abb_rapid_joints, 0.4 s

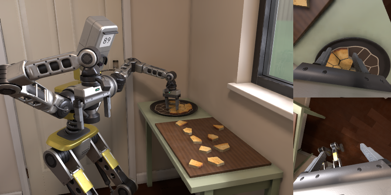R joints -12 125 35 98 -52 102 -146, 358 -345 318, 0 0 -100, -13 -99 0, 110. L joints 65 111 -75 109 -84 75 -103, 264 535 58, 6 -1 -100, -98 18 -6, 66. Torso joints 274. Base. Camera 900 -971 650, -46 83 -31, 88 48 -2
T_ROB_R: MoveAbsJ [-11.7,125.4,35.3,98.0,-51.7,102.5,-145.7], vmax, fine, tool0;
T_ROB_R: g_MoveTo 110.0;
T_ROB_L: MoveAbsJ [64.5,111.5,-75.2,108.7,-83.5,75.2,-102.7], vmax, fine, tool0;
T_ROB_L: g_MoveTo 65.9;
Set_torso [273.9];
Set_base [0.0,0.0,0.0];

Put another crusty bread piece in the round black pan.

T_ROB_L: MoveAbsJ [62.5,102.2,-66.3,121.8,-87.0,83.3,-77.9], vmax, fine, tool0;
Set_base [0.2,0.0,0.0];
